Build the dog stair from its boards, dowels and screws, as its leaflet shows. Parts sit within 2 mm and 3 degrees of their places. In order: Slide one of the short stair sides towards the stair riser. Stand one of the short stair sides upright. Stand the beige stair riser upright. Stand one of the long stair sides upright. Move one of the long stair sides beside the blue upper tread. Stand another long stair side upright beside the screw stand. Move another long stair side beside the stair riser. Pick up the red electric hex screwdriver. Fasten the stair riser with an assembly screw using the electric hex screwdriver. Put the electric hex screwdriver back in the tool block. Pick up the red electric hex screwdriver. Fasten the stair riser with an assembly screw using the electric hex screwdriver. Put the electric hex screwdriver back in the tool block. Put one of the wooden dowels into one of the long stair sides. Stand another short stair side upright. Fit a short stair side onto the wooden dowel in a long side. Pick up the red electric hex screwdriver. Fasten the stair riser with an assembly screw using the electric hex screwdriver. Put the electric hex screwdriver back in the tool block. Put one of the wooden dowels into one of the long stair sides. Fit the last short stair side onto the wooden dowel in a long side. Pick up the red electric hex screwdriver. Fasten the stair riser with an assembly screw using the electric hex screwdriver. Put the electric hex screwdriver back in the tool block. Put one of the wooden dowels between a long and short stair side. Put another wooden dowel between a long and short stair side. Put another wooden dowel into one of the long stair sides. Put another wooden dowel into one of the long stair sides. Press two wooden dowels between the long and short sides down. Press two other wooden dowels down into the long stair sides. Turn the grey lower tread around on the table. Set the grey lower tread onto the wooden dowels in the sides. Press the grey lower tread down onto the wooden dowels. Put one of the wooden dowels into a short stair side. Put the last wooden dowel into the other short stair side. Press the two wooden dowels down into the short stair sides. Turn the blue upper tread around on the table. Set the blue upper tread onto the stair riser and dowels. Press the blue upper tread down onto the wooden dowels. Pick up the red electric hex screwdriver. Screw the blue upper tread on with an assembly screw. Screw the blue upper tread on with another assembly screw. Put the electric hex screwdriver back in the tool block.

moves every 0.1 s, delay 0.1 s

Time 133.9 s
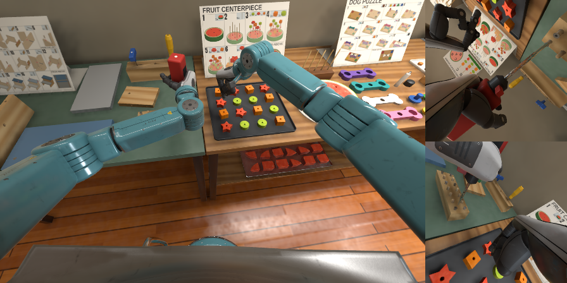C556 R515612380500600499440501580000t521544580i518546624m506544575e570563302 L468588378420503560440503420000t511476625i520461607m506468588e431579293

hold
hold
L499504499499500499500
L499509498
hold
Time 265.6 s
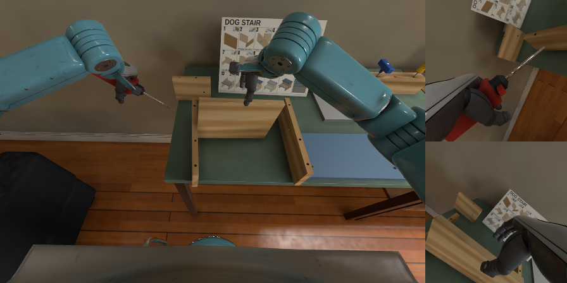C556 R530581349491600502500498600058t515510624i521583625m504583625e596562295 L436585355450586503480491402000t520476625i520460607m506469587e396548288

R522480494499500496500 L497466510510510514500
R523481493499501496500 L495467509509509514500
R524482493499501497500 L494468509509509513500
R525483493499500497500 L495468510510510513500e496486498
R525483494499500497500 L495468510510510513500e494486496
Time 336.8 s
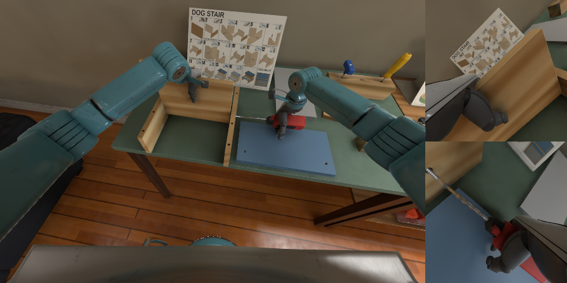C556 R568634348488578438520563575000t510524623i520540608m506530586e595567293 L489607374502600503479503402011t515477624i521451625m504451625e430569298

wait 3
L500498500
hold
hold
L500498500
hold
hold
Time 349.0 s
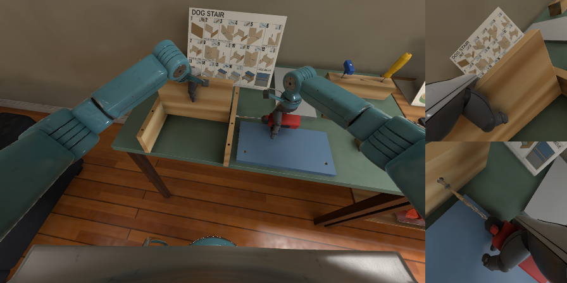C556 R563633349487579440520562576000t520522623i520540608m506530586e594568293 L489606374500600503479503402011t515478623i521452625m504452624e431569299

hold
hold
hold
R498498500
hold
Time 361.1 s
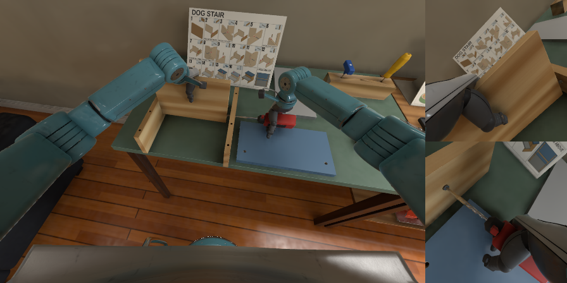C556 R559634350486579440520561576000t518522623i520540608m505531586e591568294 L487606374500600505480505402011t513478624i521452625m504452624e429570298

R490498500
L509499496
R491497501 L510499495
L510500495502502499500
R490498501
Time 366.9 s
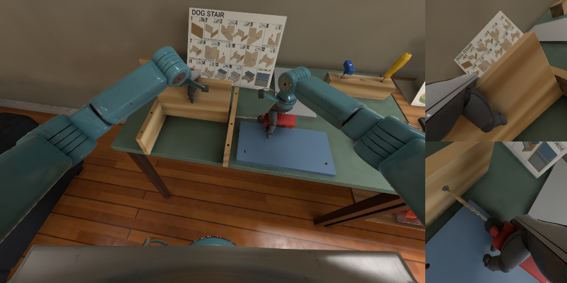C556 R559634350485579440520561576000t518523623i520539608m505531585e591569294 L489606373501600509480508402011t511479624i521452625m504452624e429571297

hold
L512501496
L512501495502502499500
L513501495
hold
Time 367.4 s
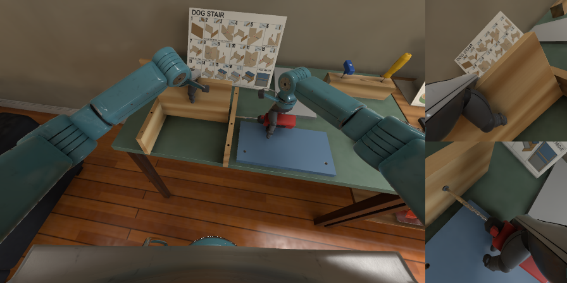C556 R559634350485579440520561576000t518523623i520539608m505531585e591569294 L489606373501600509480509402011t511479624i521453625m504452624e429571297

hold
hold
R489497501
hold
hold
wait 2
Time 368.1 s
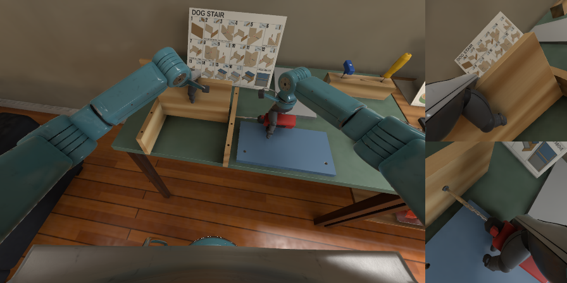C556 R559634350485579440520561576000t518523623i520539608m505531585e591569294 L489606373501600509480509402011t510479624i521453625m504452624e429572297

hold
hold
hold
R488498501
hold
R489497501
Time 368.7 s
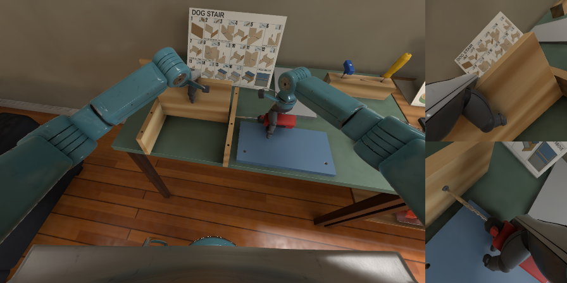C556 R559634350485579440521561576000t518523623i520539608m505531585e591569294 L489606373501600509480509402011t510479624i521453625m504452624e429572297

hold
hold
hold
hold
R489497501
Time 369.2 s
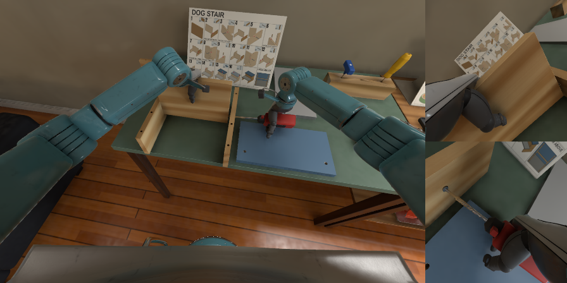C556 R559634350485579441520561577000t517523623i520539607m505531585e591569294 L489606373501600509480509402011t510479624i521453625m504452624e429572297

hold
hold
L512501495
hold
L513501494
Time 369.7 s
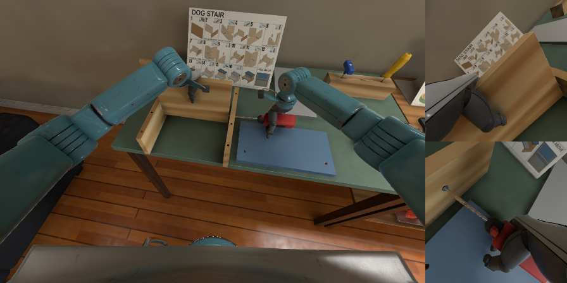C556 R559634350485579441520561577000t517523623i520539607m505531585e591569294 L489606373501600509480509402011t510479624i521453625m504452624e429572297

L513501494502502499500
hold
L513501494
hold
L513502495
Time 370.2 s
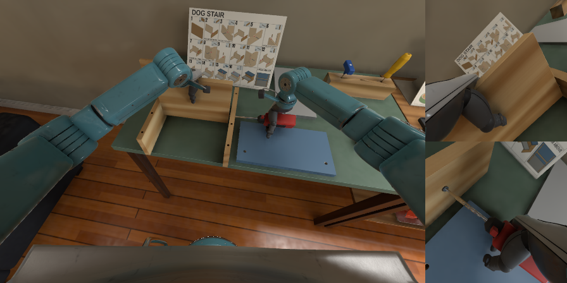C556 R559634350485580441520561577000t518523623i520539607m505531585e592569294 L490606373501600510480510402011t510479624i521453625m504453624e429572297

hold
hold
hold
hold
hold
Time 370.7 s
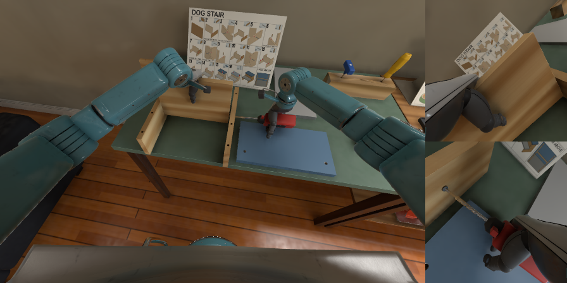C556 R559634350485580441520561577000t517523623i520539607m505531585e591569294 L490606373501600510480510402011t510479624i521453625m504453624e430572297

hold
R488498500
hold
hold
R488498501
hold
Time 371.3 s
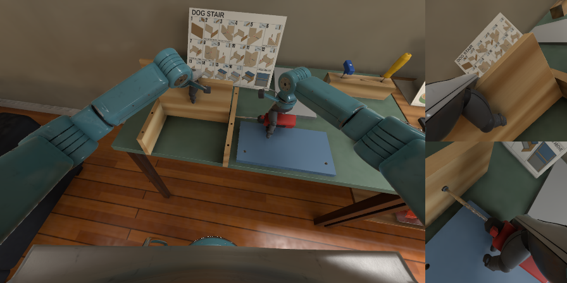C556 R559634350485579441521561576000t517523623i520539607m505531585e591569294 L490606373501599510480510402011t510479624i521453625m504452624e430572297

hold
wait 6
L513502495
L514502495
L514502495502502499500
L515502495e502502499
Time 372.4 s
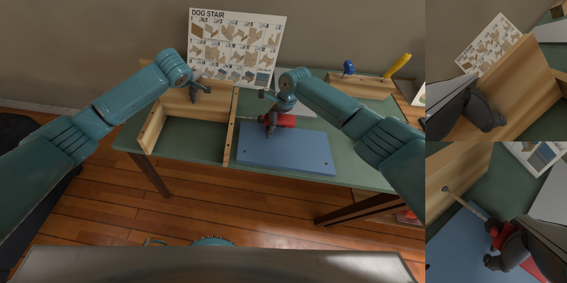C556 R559634350485579441521561576000t517523623i520539607m505531585e591569294 L490606373501599510480510402011t509479624i521453625m504453624e430572297

Le502502499
hold
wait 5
R487497501
hold
hold
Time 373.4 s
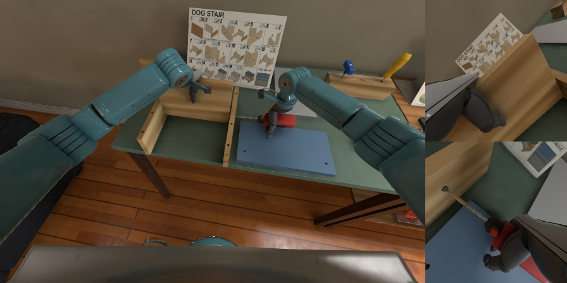C556 R559634350485579441521561576000t517523623i520539607m505531585e591569294 L490606373501599511481511402011t508479623i521453625m504453624e429571297

hold
hold
hold
hold
hold
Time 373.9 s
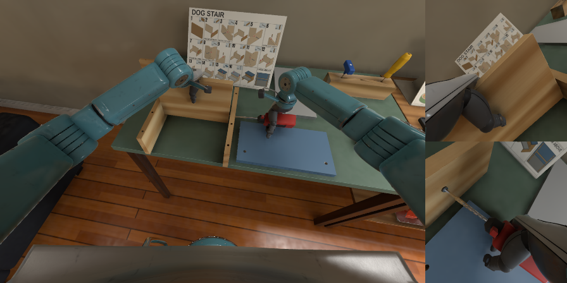C556 R559634350485579441520561577000t517523623i520539607m505531585e591569294 L490606373501599511481511402011t508479623i521453625m504452624e430571297

R487497501
hold
R487498500
hold
hold
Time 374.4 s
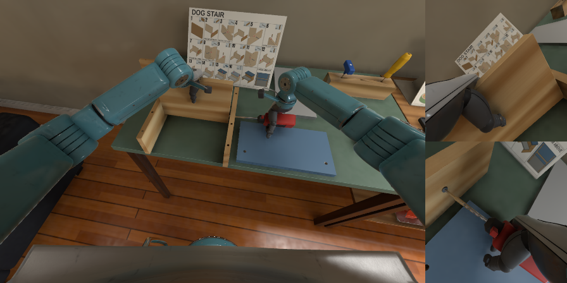C556 R559634350485579441520561577000t517523623i520539607m505531585e591569294 L490606373501599511481511402011t508479623i521453625m504452624e430571297

hold
hold
hold
hold
L513502494
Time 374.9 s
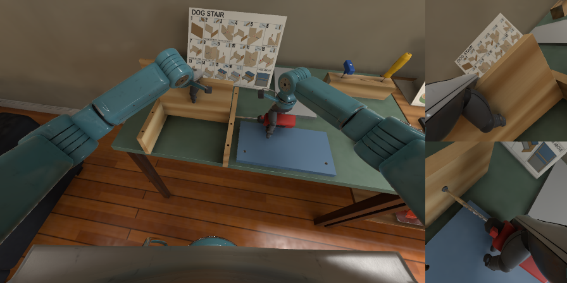C556 R559634350485580441520561577000t517524623i520539607m505531585e591569294 L491606373501599511481511402011t508479623i521453625m504453624e430571297

L514503494502502499500
hold
R487498500 L515503494
L515503494
L515503493
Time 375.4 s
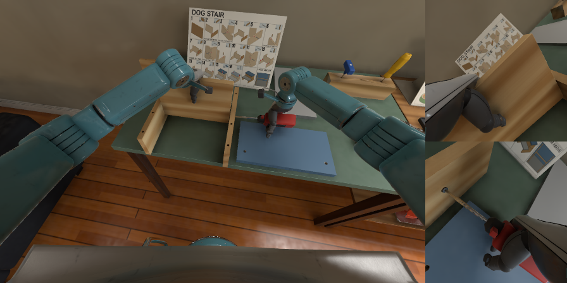C556 R559634350485580442521560577000t517524623i520539607m505531585e591569294 L491606373501599511481511402011t508479623i521453625m504452624e430572297

hold
L515503493502502499500
hold
hold
hold
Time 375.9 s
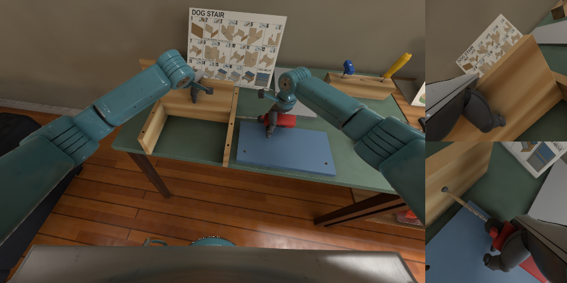C556 R559634350484579441521561576000t518524623i520539607m505531585e591569294 L491606373501599512481512402011t507479623i521453625m504453624e430572297

hold
hold
R486498501
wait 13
L514504494502503499500
hold
hold
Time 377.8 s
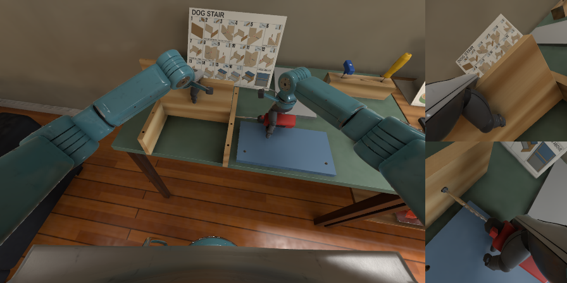C556 R559634350484579441521561577000t517524623i520539607m505531585e591569294 L491606373501599512481512403011t507479623i521453625m504453624e430572297

hold
hold
R486497501
hold
R485497501
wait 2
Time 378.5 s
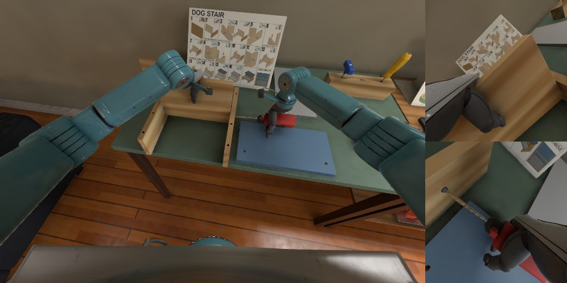C556 R559634350484579441521561576000t517524623i520539607m505531585e591569294 L491606373502599512481512403011t507479623i521453624m504453624e430572297

R485498501
hold
hold
R484497501
hold
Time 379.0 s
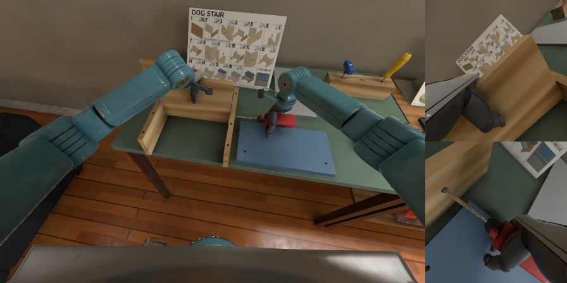C556 R559634350484579441521561577000t517524623i520539607m505531585e591569294 L491606373502599512481512403011t507479623i521453625m504453624e430572297

R485497501
hold
hold
hold
hold
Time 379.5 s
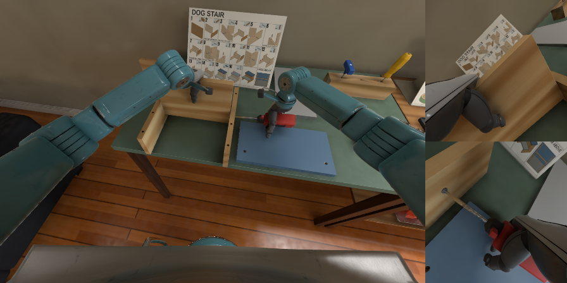C556 R558634351484580442521561577000t517525623i520538607m505531586e591569294 L491606373502599512481512403011t507479623i521453624m504452624e430572297

hold
hold
hold
R485498500
R484497500
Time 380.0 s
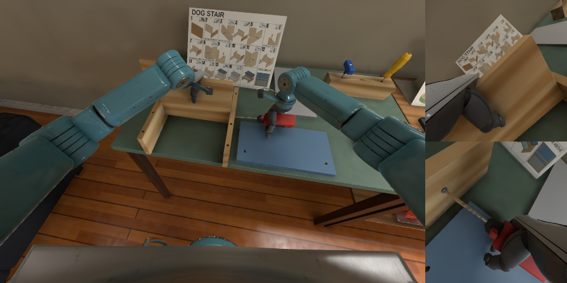C556 R558634351484580442521560577000t517526623i520538607m505531586e591569294 L491606373502599512481512403011t507479623i521453624m504453624e430572297

hold
R484498500
hold
R484497500
R484497501
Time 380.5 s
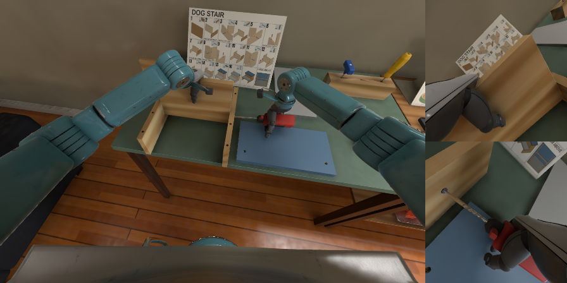C556 R558634351484580442521560577000t517526623i520538607m505531586e591569294 L491606373502599512481512403011t507479623i521453624m504453624e430572297

hold
R483498500
hold
L514504494
hold
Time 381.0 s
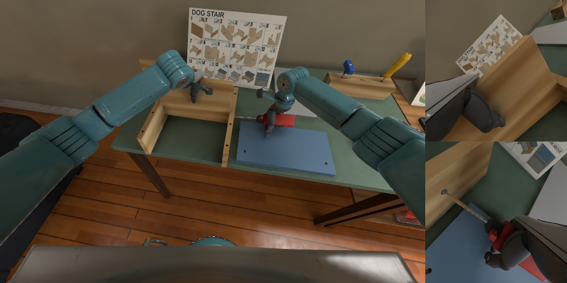C556 R557634351484580442521560577000t518528623i520537606m505532586e591569294 L491606373502599512481512403011t507479623i521453624m504453624e430572297

hold
hold
R484498499
R484498500
hold
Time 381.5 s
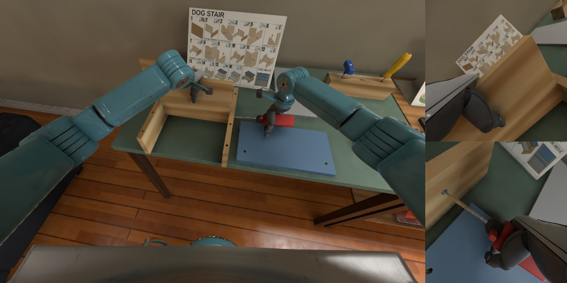C556 R557634351484580442521560577000t518529623i520537606m505532586e590569294 L491606373502599512481512403011t506479623i521453624m504453624e430572297

hold
hold
R484498499
hold
hold
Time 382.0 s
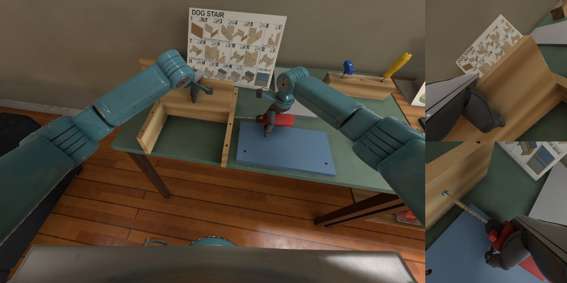C556 R557634351484580443521559578000t517529623i520537606m505532586e591569294 L491606373501599512481512403011t506479623i521453624m504453624e430572297

L513504493502502499500
hold
hold
R486498499 L513504494t513453479
R488498499496496497500 L513503495
R490498499497496497500 L512501495
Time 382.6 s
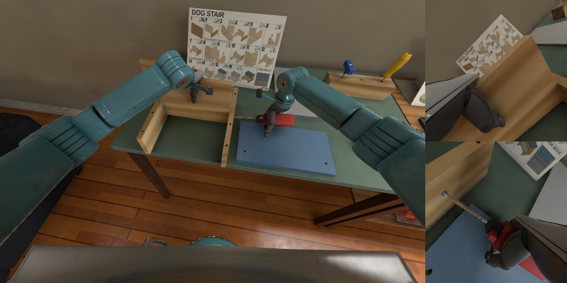C556 R557634351484580443521560578000t518529623i520537606m505532586e591569294 L491606373502599512481512403011t506479623i521453624m504453624e430572297

R492499499498497496500 L512500496501502499500
R494499499 L511500496
R495499498498497497500 L510499497501501499500
hold
R494499499
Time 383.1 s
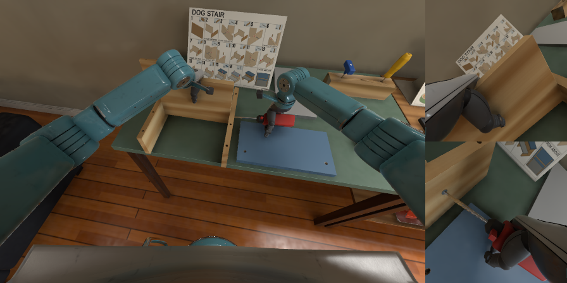C556 R558634351485581444520558579000t519529623i520537606m505532586e592569293 L492606373502599512482512402011t506479623i521453624m504452624e431572297

hold
hold
R500499498
R506498497
R514493496
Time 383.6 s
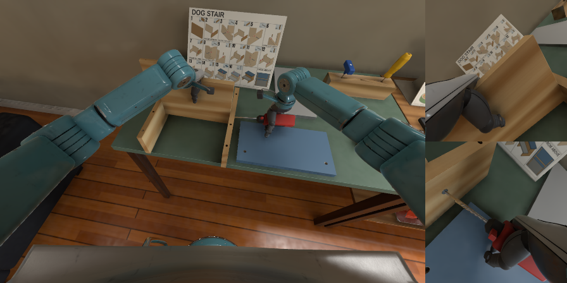C556 R558634351485581443520558579000t519529623i520537606m506532586e592569293 L492606373502599512482512402011t506479623i521453624m504452624e431572297

R518487496
R519479496 L501499499
R518475497
R515474498
R509479498
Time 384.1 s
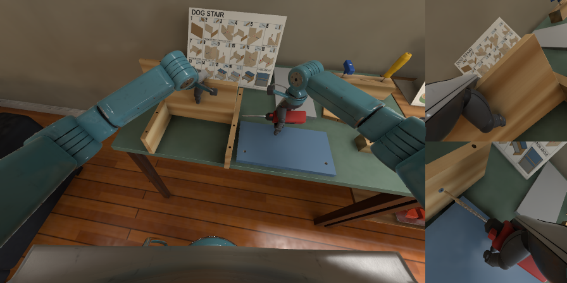C556 R566627349488581442520559578000t521529623i520538606m506531586e598566292 L494606372502599512481513403011t508479623i521453624m504452624e431572297

R506488499
R502495500
hold
hold
hold
hold
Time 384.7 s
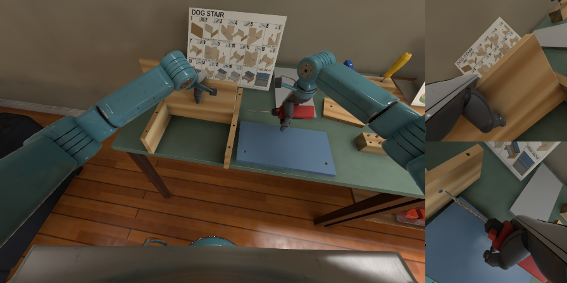C556 R569621348488580442520560578000t521529623i520538606m506531586e601564291 L494606372502599513481513403011t508479623i521453624m504452624e431572297

hold
R499500500
hold
Lt510453479
hold
R500499501
hold
L500498500499500501500
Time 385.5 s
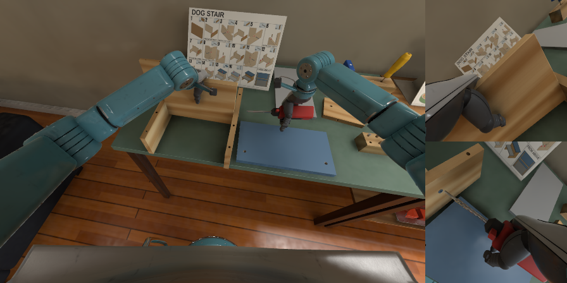C556 R568622349488580442520560578000t521529623i520538606m506531586e601564292 L494606372502599512481513403011t508479623i521453624m504452624e431572297

hold
hold
hold
L499500499501501499500t509455482i496526484m502513492
Lt504479496i498512494m501506497
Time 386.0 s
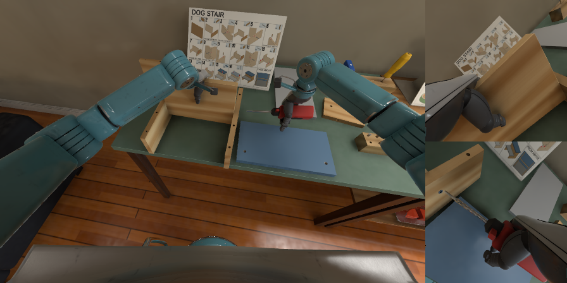C556 R568621349488580442520560578000t521529623i520538606m506531586e601564292 L494606372502599512481512403011t507479623i521453624m504452624e432572297

Lt500501500i500499500m500499500
L500500500500500500500
Lt500501499i499499500m500498499
Lt500501500i500498500m500498500
Lt500503499i500496500m500496500
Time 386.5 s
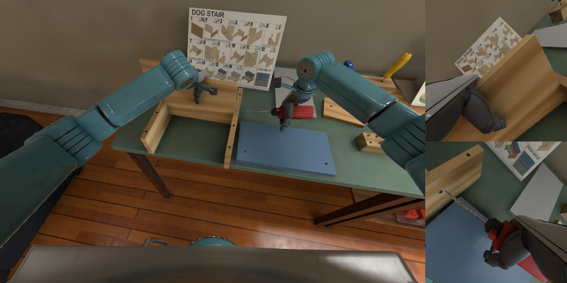C556 R569621349488580442520560578000t521529623i520538606m506531586e601564292 L494606372502599512481513403017t507482623i522451625m504450624e431572297

Lt504503500i500483500m500485501
Lt506505501i499479501m500483501
Lt506507501i499477500m500482500
Lt504511501i500480500m500479500
Lt502507500
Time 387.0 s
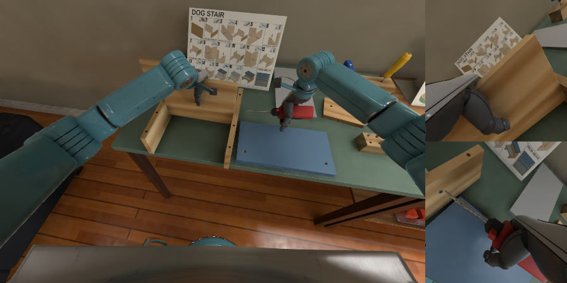C556 R568621349488580442520560578000t521529623i520538606m506531586e601564292 L494606372503599512481513403045t513489624i521427625m504430625e431572297

Lt501502500i500493500
Lt501498500
Lt501496500
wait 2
R502487503504496495500 L499493499501500500500
R503475506507491490500 L499486498
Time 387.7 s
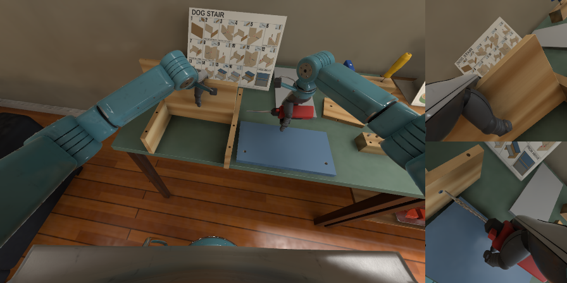C556 R568621349488580442520560578000t521529623i520538606m506531586e601564292 L494606372502599512481512403059t515491624i521417625m504417625e431572297

R504468507509489488500 L499479497
R504468507510488487500 L499477497501500499500
R505468508510488487500 L500475497
R504468507509489488500 L500472496
R503468507509489488500 L499470496
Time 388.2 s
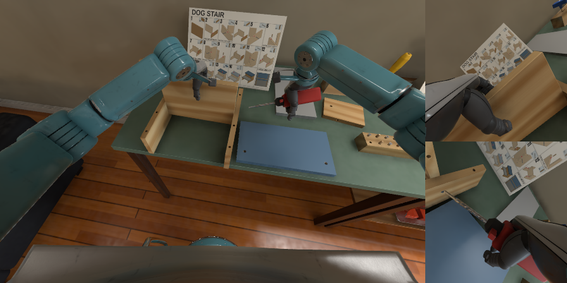C556 R572607353515588455515543589000t521529623i520538606m506531586e603558293 L494596371503599514481514403058t515490624i521417625m504417625e430569298

R504469507509488487500 L498470495
R504469507509488488500 L497469495
R504470506509489488500 L496470494499499501500e497483506
R504469506509489488500 L489474491498497501500
R504470507509489488500 L482480488497496500500
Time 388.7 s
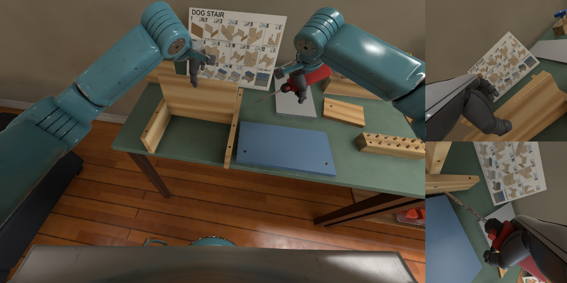C556 R575592357541588476503526597000t521529623i520538606m506531586e605551294 L493580368503599514481514403058t515490624i521417625m504417625e429562301

R504470507509489488500e506484499 L477484486496495500500
R504470507509489488500 L476484486496495500500
R505470506509488488500 L476485486496495500500
R505470506509488488500 L475487486496495500500
R505470506509489488500 L475488485496495500500
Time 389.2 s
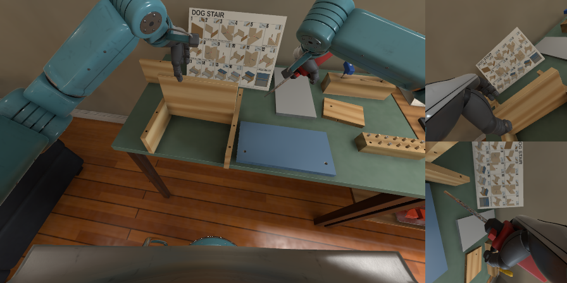C556 R578574362564577503484509598000t521529623i520538606m506531586e609542293 L480570360502600507490508401058t515490624i521417625m504417625e420558300

R505471506509489488500 L475488484496496501500
R506471506509489488500 L475488485497496501500
R506471506509489488500 L475488485497497500500
R505471506509489488500 L475488485498498500500e475487492
R505471507509488488500 L475488485e470478490
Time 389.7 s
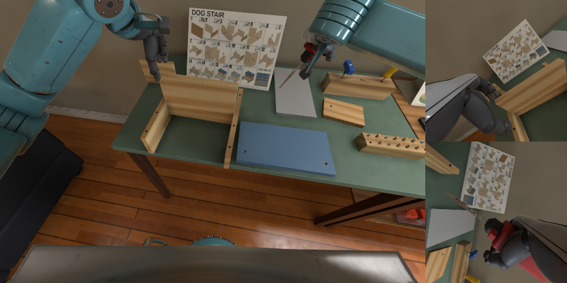C556 R582559366576558528466499594000t521529623i520538606m506531586e614538290 L467564352502600502497502400058t515490624i521417625m504417625e410555297

R506471507509488488500 L476488485e470479488
R507471506509488488500e513490488 L477489486499500500500e477486488
R507472506509489488500e513490487 L479490487e479488487
R507471506509489488500 L481490489e480486487
R507472506509488489500 L483492490e483489488
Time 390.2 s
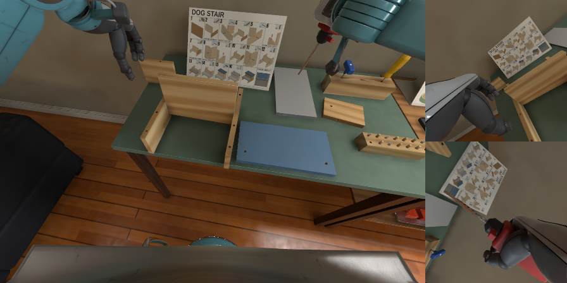C556 R585545370578537550448494585000t521529623i520538606m506531586e619534285 L457559345501600502498502400058t515490624i521417625m504417625e399548291

R507473506509488489500 L485493491
R507474507508490489500 L488494492
R506477506507491491500 L489495493
R504486503504494495500 L493497496
R501495500502498498500
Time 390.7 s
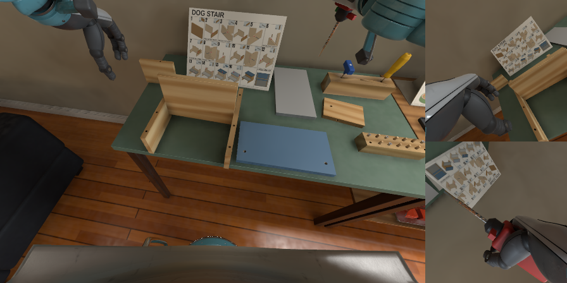C556 R588530375572512569431494573000t521529623i520538606m506531586e625532278 L449555341501600502498502400058t515490624i521417625m504417625e393545286

R500499500
hold
R500500500499500501500
hold
hold
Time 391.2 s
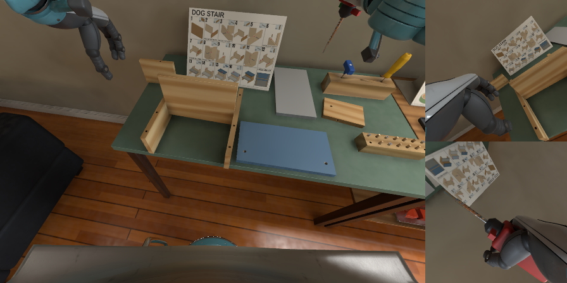C556 R588529375571510570430494571000t521529623i520538606m506531586e625532277 L449555341501600501498501400058t515490624i521417625m504417625e392545286

B503498500
B511492500
B522484499
B532476499
B541470499
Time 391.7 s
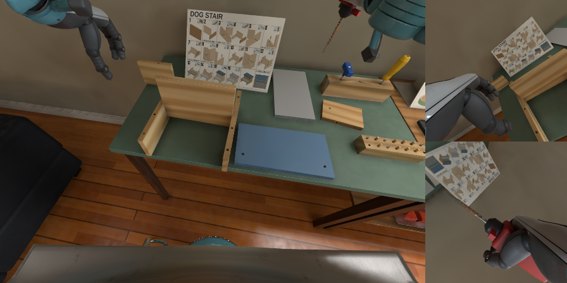C556 R588529375571510570430494571000t521529623i520538606m506531586e628532280 L449555341501600502498502400058t515490624i521417625m504417625e394545288

R501500501 B546467499
B549465498
B548465498
B544468499
B538473499
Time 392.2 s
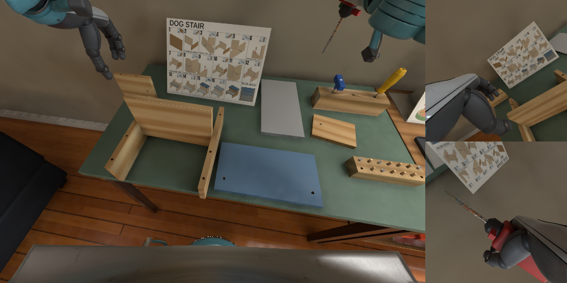C556 R588529375571510570430494571000t521529623i520538606m506531586e627532279 L449555341501600501498501400058t515490624i521417625m504417625e394545288

B529479499
B518486499
B507495500
hold
hold
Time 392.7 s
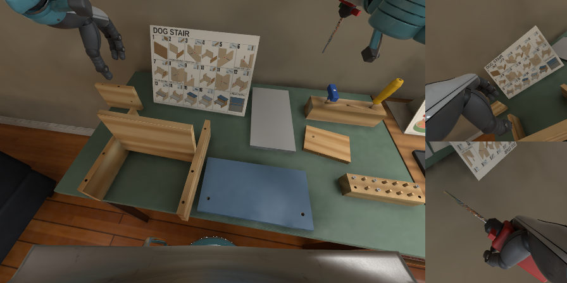C556 R588529375571510570430494571000t521529623i520538606m506531586e625532277 L449555341501600501498501400058t515490624i521417625m504417625e392545285

hold
hold
hold
hold
hold
